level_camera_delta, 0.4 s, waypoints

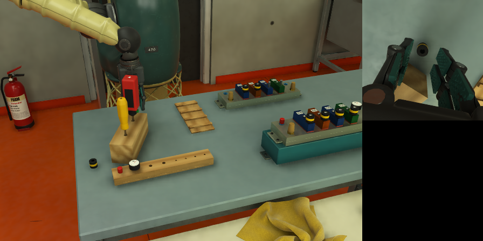R -179 603 1105, 0 100 0, 96 0 27, 40. Base. Camera 677, -1 52 85, 100 2 0

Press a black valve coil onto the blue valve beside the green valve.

R500547498500500500500
